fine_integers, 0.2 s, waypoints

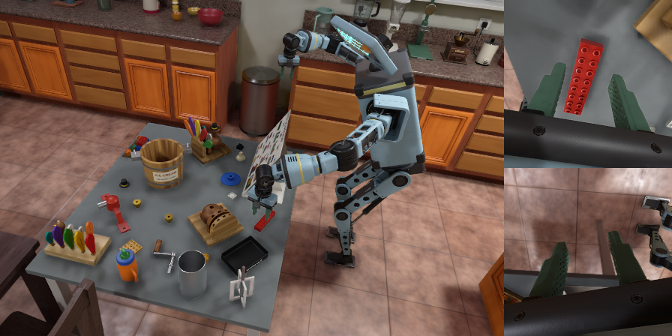R 541 -256 282, 0 -1 -100, -95 -31 0, 44. L 481 659 86, -1 -1 -100, 95 -31 -1, 48. Base. Camera 346 1729 1202, 14 -77 -63, -97 -23 7
54094,-25645,28243,25330,-18452,48,4369,48124,65858,8594,25376,18519,-207,4762,0,0,0

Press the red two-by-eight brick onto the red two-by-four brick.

54076,-25675,28242,25330,-18453,44,4369,48098,65940,7765,25423,18380,-112,4762,4,-4,0
